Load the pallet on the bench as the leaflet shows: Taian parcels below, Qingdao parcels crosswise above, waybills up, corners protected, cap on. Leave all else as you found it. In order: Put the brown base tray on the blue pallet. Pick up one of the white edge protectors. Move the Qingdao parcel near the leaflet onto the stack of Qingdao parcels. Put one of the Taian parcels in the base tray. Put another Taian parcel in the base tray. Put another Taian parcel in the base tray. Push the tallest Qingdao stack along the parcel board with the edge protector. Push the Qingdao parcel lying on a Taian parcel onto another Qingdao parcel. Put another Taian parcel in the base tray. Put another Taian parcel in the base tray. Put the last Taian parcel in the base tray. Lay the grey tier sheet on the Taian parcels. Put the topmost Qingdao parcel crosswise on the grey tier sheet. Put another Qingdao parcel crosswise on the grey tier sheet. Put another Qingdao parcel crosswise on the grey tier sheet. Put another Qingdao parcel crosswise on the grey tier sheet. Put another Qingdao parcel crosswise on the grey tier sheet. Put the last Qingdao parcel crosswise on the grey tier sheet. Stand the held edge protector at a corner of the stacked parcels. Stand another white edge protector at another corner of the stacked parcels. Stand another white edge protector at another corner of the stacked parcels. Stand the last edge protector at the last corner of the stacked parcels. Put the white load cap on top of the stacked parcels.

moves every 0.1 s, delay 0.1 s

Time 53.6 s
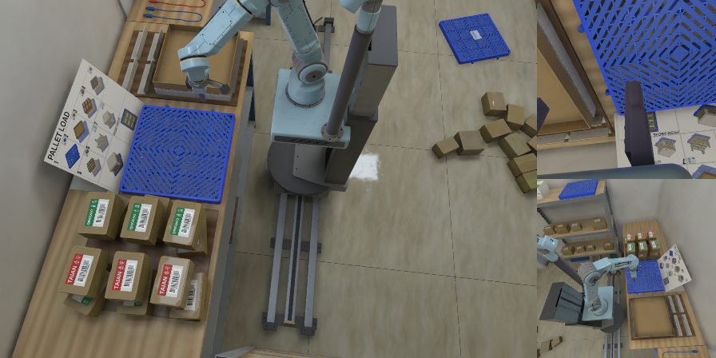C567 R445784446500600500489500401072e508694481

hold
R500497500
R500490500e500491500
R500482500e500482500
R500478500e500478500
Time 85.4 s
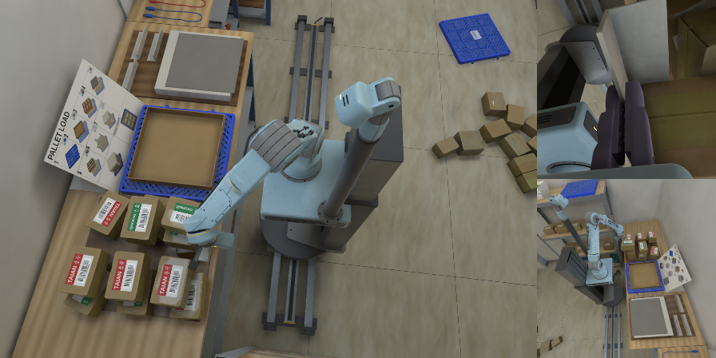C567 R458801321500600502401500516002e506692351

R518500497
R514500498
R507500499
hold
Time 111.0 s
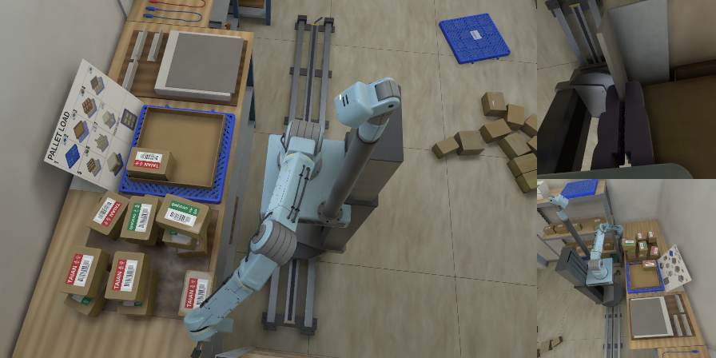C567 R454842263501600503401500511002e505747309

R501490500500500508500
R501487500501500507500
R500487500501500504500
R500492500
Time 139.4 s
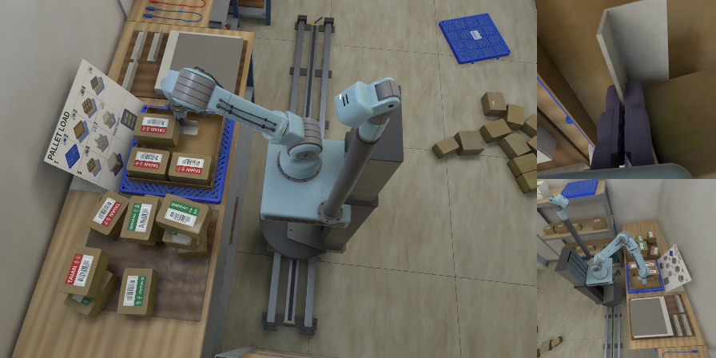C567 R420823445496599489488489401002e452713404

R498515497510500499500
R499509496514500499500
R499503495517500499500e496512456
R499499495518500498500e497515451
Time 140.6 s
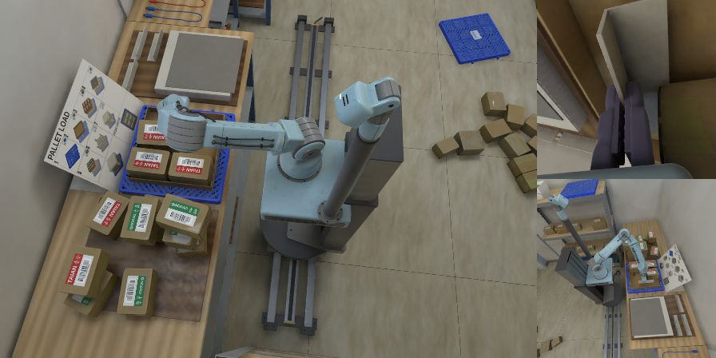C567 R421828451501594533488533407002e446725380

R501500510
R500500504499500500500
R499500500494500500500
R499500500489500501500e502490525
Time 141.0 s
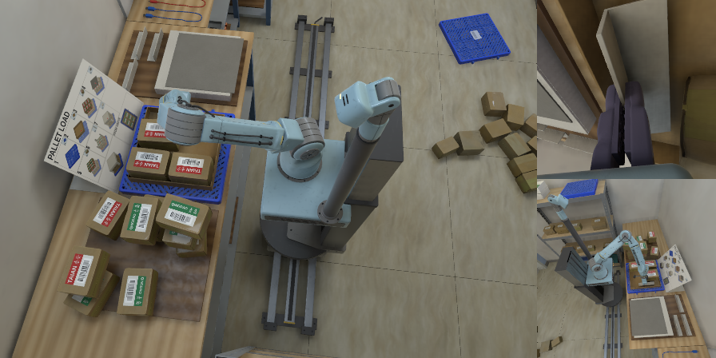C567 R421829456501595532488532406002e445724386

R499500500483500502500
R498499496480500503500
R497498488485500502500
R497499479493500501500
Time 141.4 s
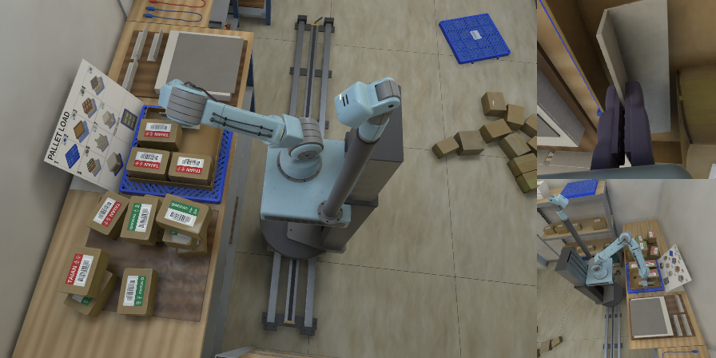C567 R420829455498600508487508401002e447718401

R497500478
R498500484
R499500491
R499500495
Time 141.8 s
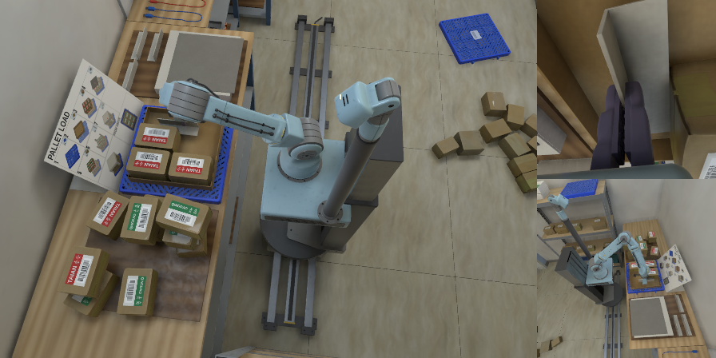C567 R419829447498600505487505401002e448717397

hold
hold
hold
R500487504e505495498
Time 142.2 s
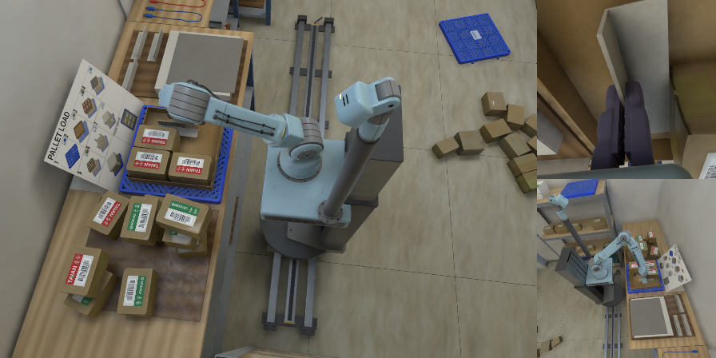C567 R419829446498600505487505401002e448717396

R501471507e511486496
R501453505e520476493
R500443502e526471490
R500439500e528472490
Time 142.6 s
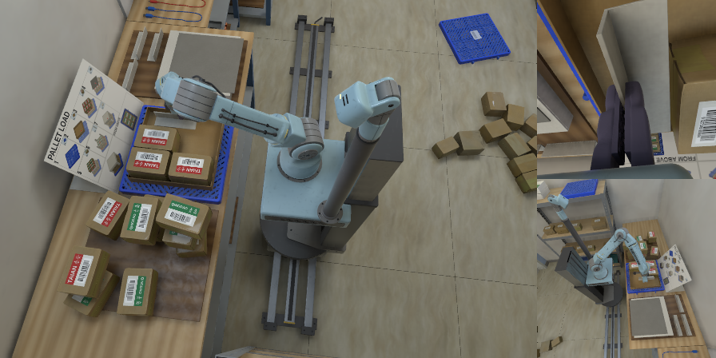C567 R419813448498600505487505401002e453711395

R500437499e529473491
R502439492499499500500e532473491
R504443482498498500500e535474489
R507456465497498499500
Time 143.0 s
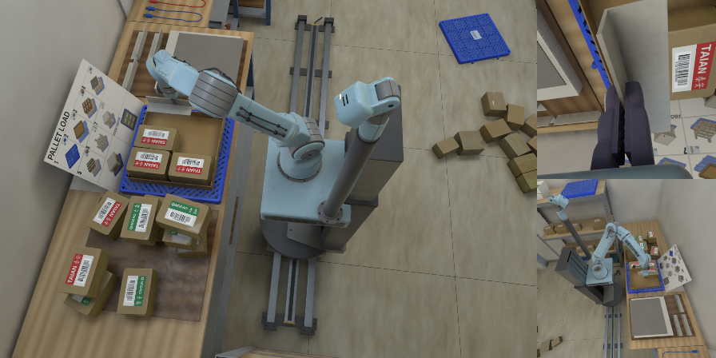C567 R420787446497600504488504401002e467698390

R510469450496497499500
R512485441496496500500
R513495437496496500500e534486480
R513500437496496500500e530490482
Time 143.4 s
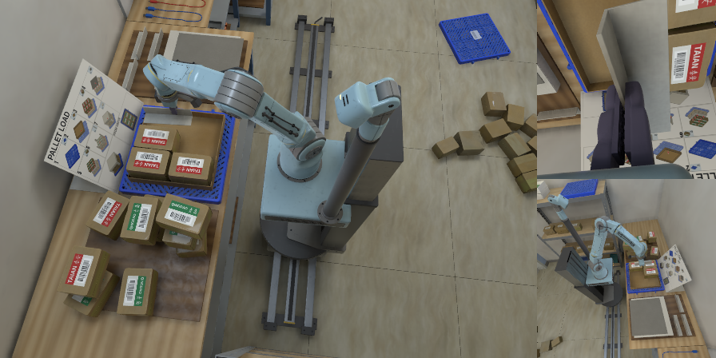C567 R425775420498600499494498400002e487687381

R514501437495496500500e529491485
R514501437495496500500
R513500438495496500500
R513500436495496500500
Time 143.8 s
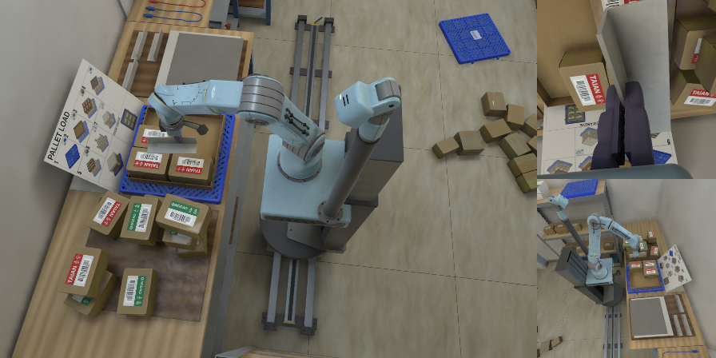C567 R430775396498600493499493400002e497684376

R514500438495497500500
R514500436495496500500e518499487
R513500437496496500500
R512500442496496500500
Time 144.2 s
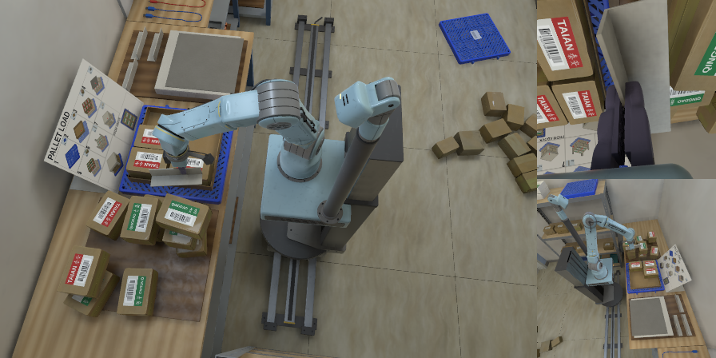C567 R436775369498599486504486401002e506683372

R511500450496497500500
R506499471
R502499491
hold
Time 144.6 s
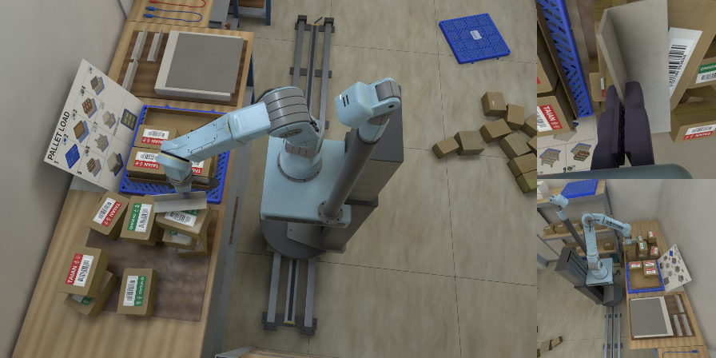C567 R440775352499598482508482402002e510683368

hold
B500498500
B500490500
B500476500
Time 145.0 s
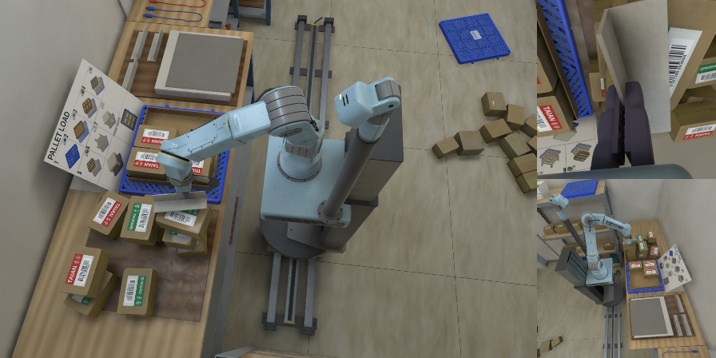C567 R440775352499598482508482402002e511683368

B500462501
B500454501
B499456500
B499467500
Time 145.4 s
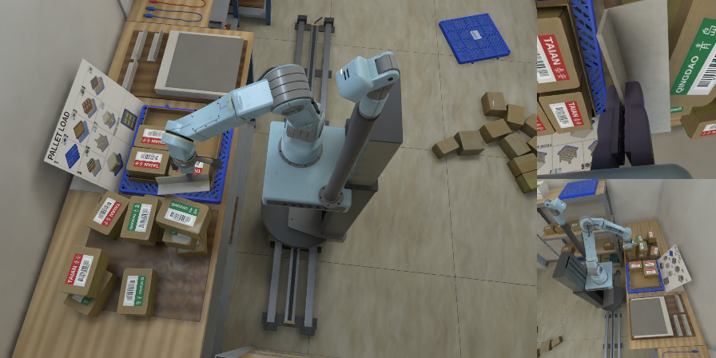C567 R442775369499598482508482402002e512683382

B500483500
hold
hold
hold
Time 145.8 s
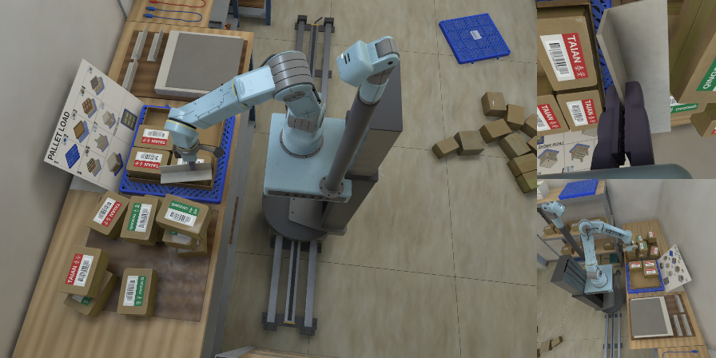C567 R443775375499598482508482402002e513683392

hold
hold
R500514500
R500529500
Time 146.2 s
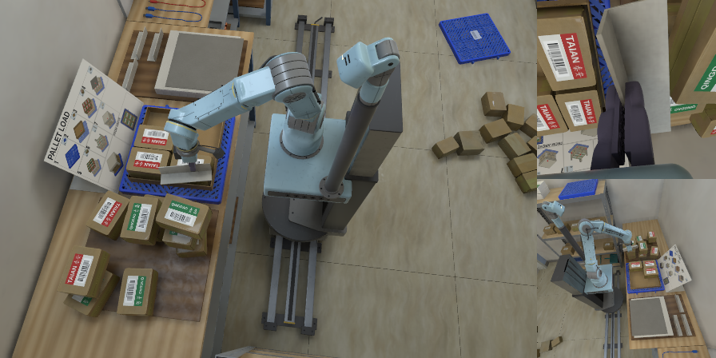C567 R443776375499598482508482402002e513683391

R499536500
R499534501
R500533501
R500534500e483514484
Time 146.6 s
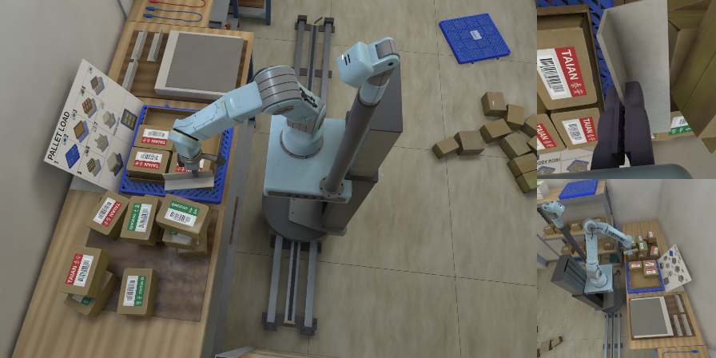C567 R443791375499598482508482402002e507687385

R500534500500500501500e482515484
R499533500e481514486
R500533501
R500533500
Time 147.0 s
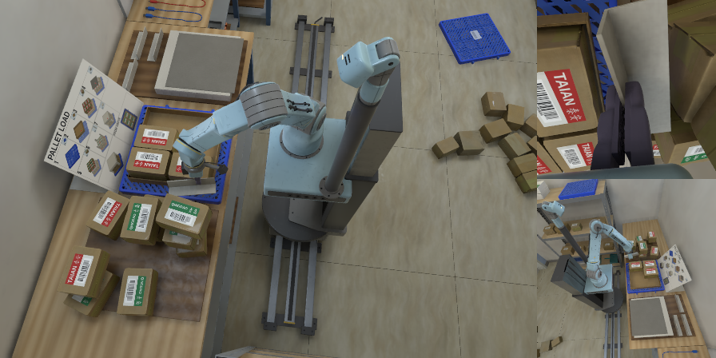C567 R442808376498598482508482402002e496695377

R500534500
R499533500
R500533501e478520491
R500532499e480521490
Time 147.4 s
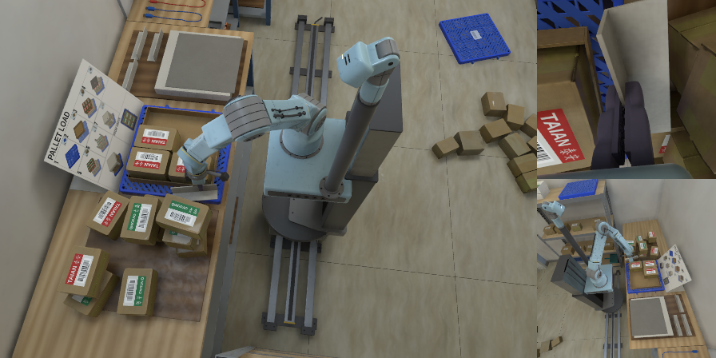C567 R442821376498598482508482402002e488701375

R501524490
R502514480
R505506471500502501500
R507501466500505500500
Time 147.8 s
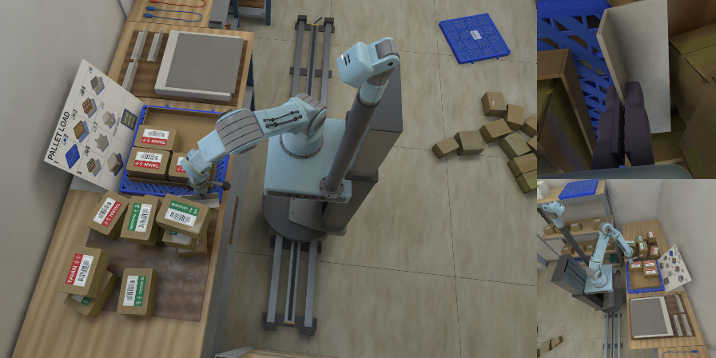C567 R443830370498598482507482402002e483708370

R508499464500506500500
R508500464500506500500
R507500464500506500500e521507479
R505500464499506500500e521509479
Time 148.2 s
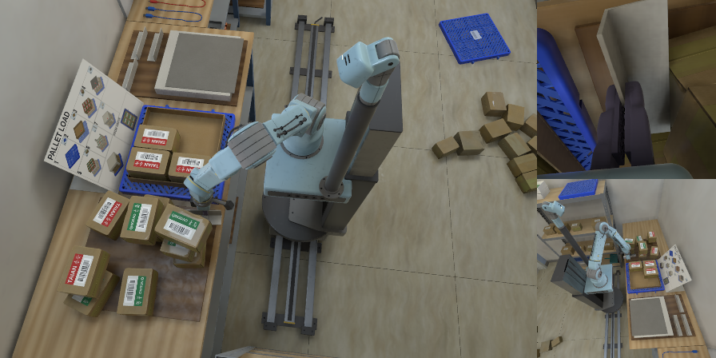C567 R446830355496598483498483401002e491711361

R504500462499505500500
R502500464500504500500
R500499464500503500500
R499500463499503500500
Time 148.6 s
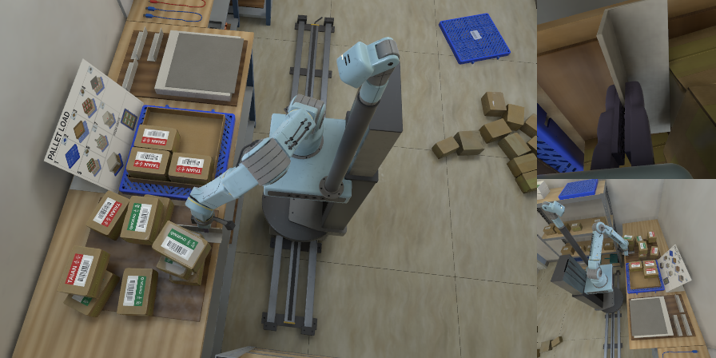C567 R448830339495598483490483402002e500715352

R497500463
R496500465
R495500466e510517485
R495500471e508516487
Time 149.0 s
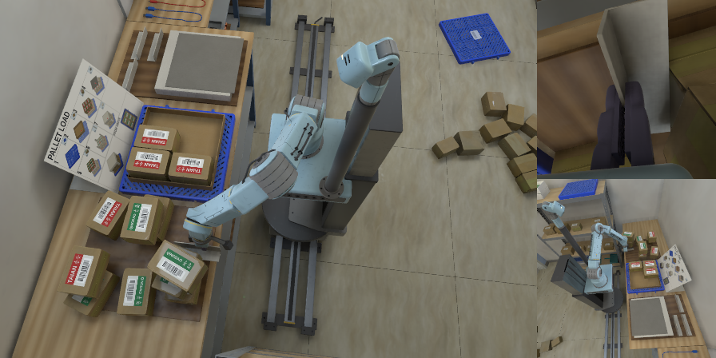C567 R446830323494598483488482402002e505721346

R498500481e504509493
R499500493e500502498
hold
hold
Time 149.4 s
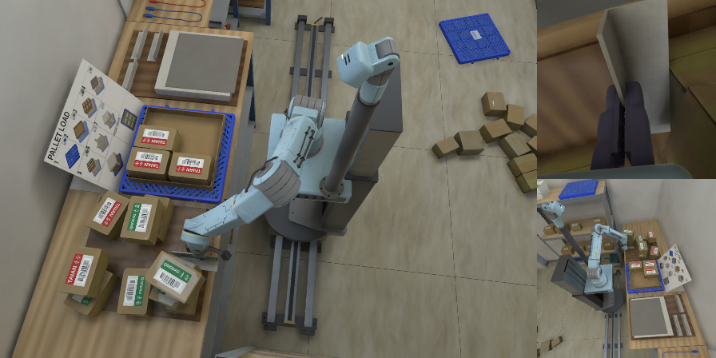C567 R445830316494598483488482402002e507726342

hold
R501500512
R503497524
R502483524
R502466517
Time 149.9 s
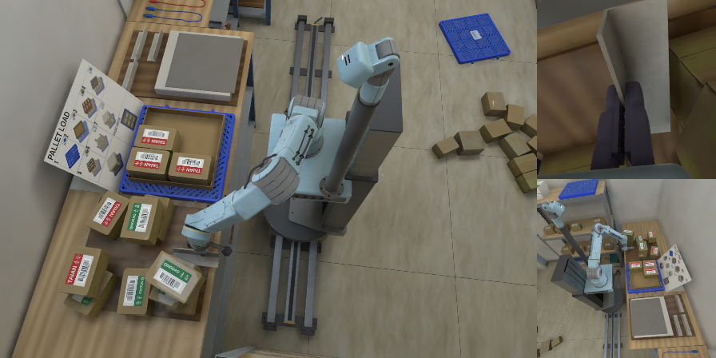C567 R446830321494598482488482402002e506722344

R501450509
R497439507501500500500e520470520
R488443517503500500500
R478452532504501499500
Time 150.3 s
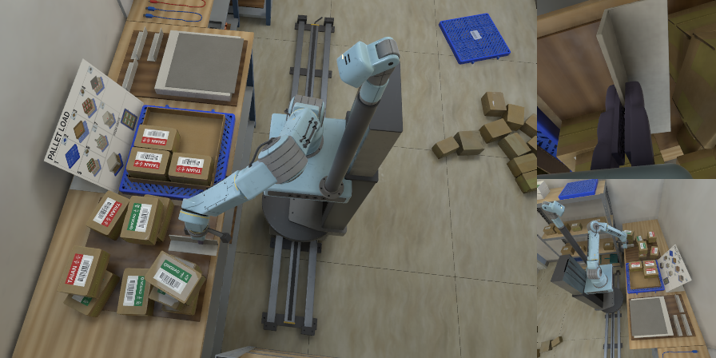C567 R446810327494598483488482402002e511710352

R469471546505502499500
R464486553506502499500
R463496555507501499500e471503509
R462499557507501499500
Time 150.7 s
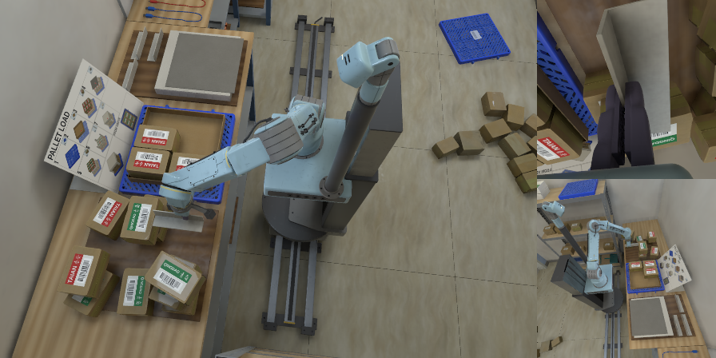C567 R432795348495600491486491401002e503704362

R462501558507502499500
R462501557507502499500
R466500551506501500500
R472500542505501500500
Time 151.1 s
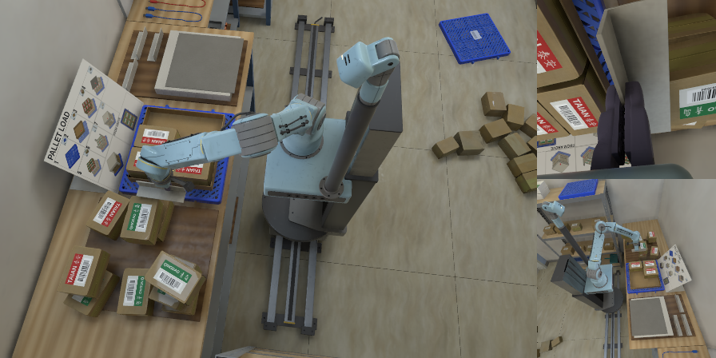C567 R417795370497600500484500401002e491706366

R484500525504501500500
R495500508
hold
hold
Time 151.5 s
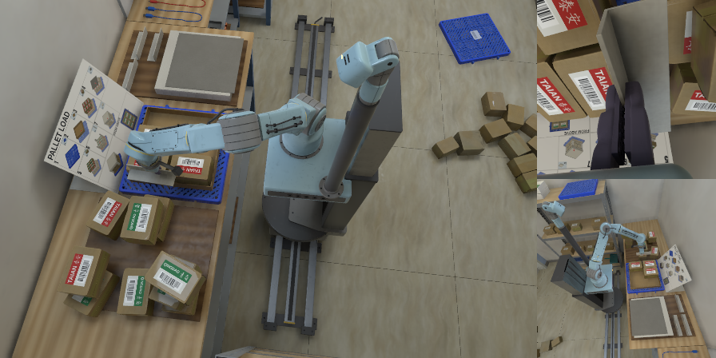C567 R410795381497600506483505402002e484708369

hold
hold
R500500498
R500500498
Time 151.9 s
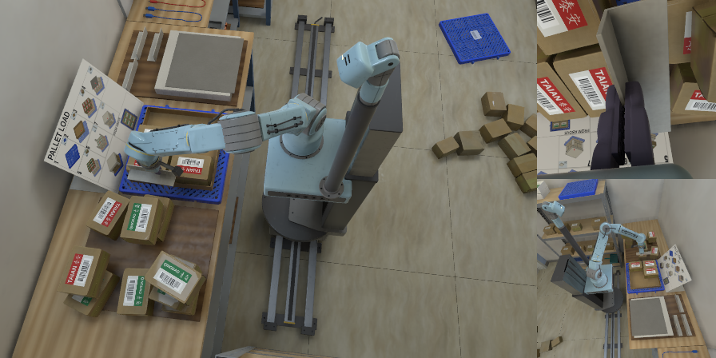C567 R410795381497600506483505402002e484708369

hold
hold
R501514500e497507494
R501527500e492514491
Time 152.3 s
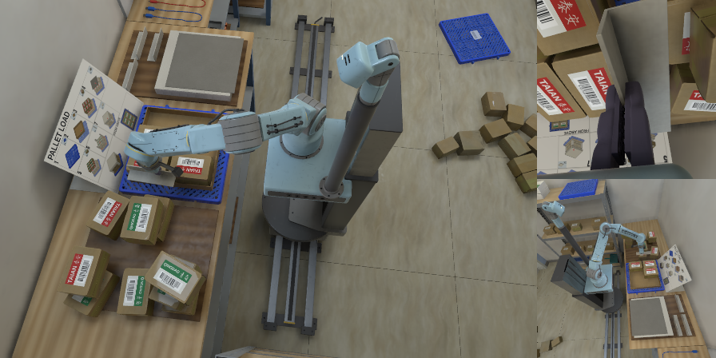C567 R410797381497600506483505402002e483709368

R499533499
R499532500
R500531501
R501531500
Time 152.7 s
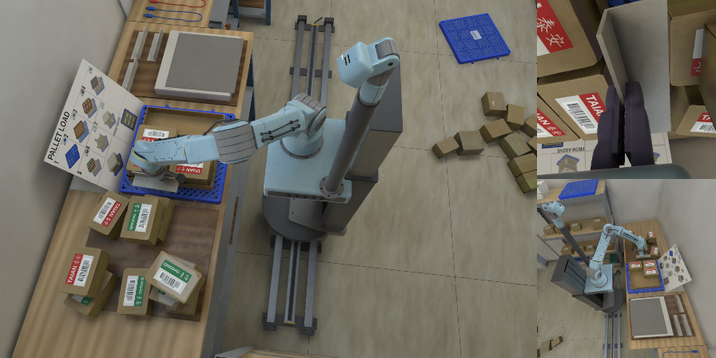C567 R410812381497600506483505402002e478716365

R500531500
R500531500
R500532500500501500500e489519493
R500531498e490520492
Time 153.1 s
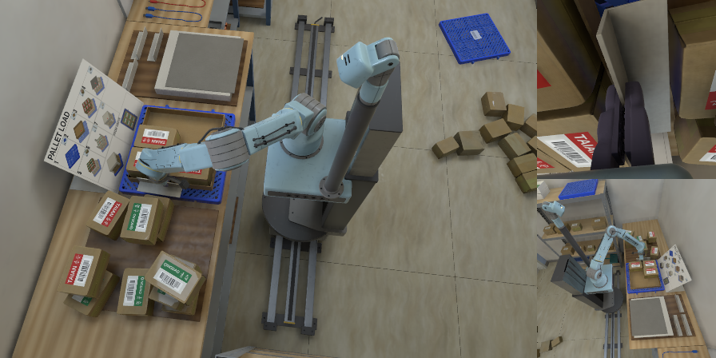C567 R410824381497600506483505402002e475721364

R498525492500499500500e493518493
R497517485e497515492
R495508475500498500500e502512489
R493502469500497500500e505511488
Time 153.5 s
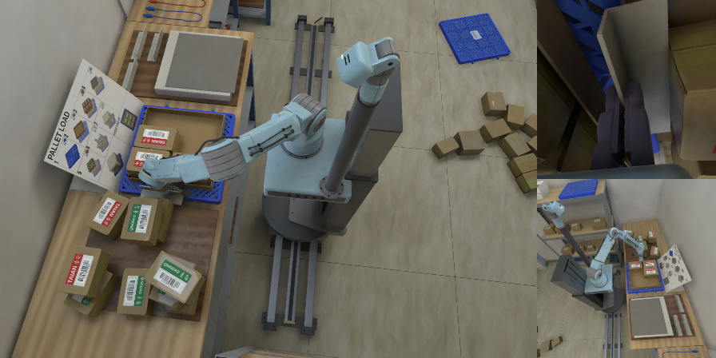C567 R409833376498600506483506402002e471730360

R493500468500497500500e505510489
R494500472499497500500e504509491
R497500483
R499500494
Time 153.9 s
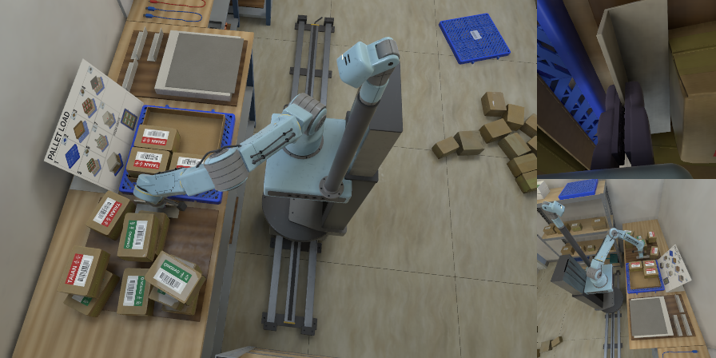C567 R406834364497600506488505401002e473734355

hold
hold
R500489503
R501476506
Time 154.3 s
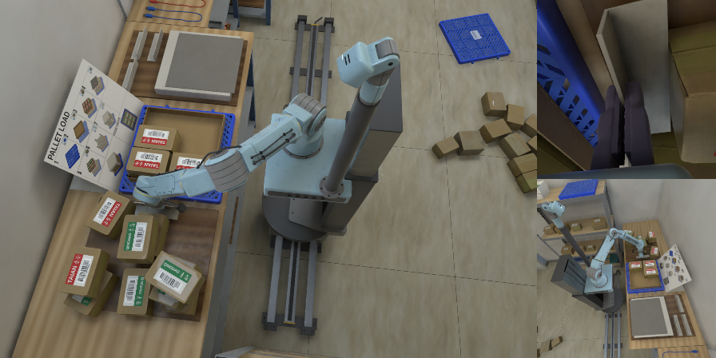C567 R406833363497600505488505401002e473735355

R501459506
R500448502
R499443500497499500500
R498445498493499501500e512468518
